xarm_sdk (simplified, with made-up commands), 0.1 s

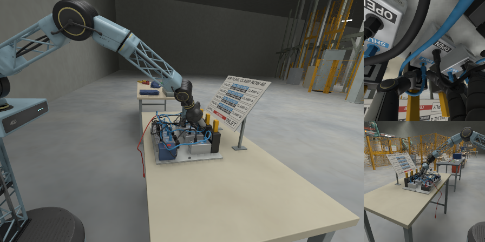R 1001 14 965, 45 36 -82, -53 85 8, 6, tips 0 -17 174, 30 101 174, 0 12 177, -30 97 175. Base. Camera 681 -839 1309, 24 92 -32, 97 -23 5
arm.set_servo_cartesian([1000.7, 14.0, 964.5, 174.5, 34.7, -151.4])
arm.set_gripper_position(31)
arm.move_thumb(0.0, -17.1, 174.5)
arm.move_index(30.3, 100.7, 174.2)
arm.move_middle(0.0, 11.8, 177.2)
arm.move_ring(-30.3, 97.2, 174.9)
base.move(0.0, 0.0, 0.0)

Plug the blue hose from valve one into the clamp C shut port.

arm.set_servo_cartesian([1001.1, 14.2, 957.7, 175.1, 34.6, -151.2])
arm.set_gripper_position(0)
arm.move_thumb(0.0, 13.3, 157.9)
arm.move_index(30.3, 99.5, 174.9)
arm.move_middle(0.0, -34.1, 145.7)
arm.move_ring(-30.3, 94.9, 176.3)
